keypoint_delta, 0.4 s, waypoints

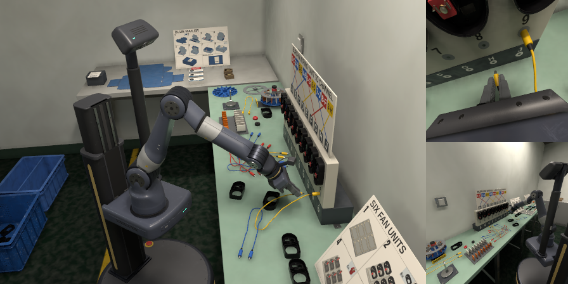R 256 885 1147, 66 75 2, 3 0 -100, 11. Base. Camera 956, -3 49 87, 100 6 0

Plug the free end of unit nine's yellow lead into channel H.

R521521502502499490501499510 B500500500
